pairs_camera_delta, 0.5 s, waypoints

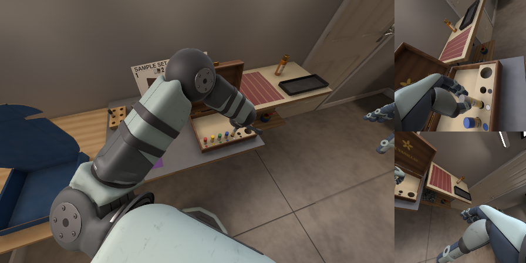R 418 1 323, 0 58 81, 41 -74 53, 81, tips 13 -10 103, 18 89 104, 3 90 105, -11 90 102. L 189 -19 677, -1 58 82, -29 78 -55, 10, tips 11 -26 105, 20 -48 105, 5 -50 105, -9 -36 47. Base. Head 24 55. Camera 649, 0 -57 -82

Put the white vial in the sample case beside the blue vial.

R: position x=+0 y=+0 z=+0 | L: position x=+0 y=+6 z=+8 grip=-10 thumb thumb_x=+3 thumb_y=-15 thumb_z=-5 index index_x=-2 index_y=+10 index_z=-3 middle middle_x=+0 middle_y=+4 middle_z=-2 ring ring_x=+0 ring_y=+0 ring_z=+0
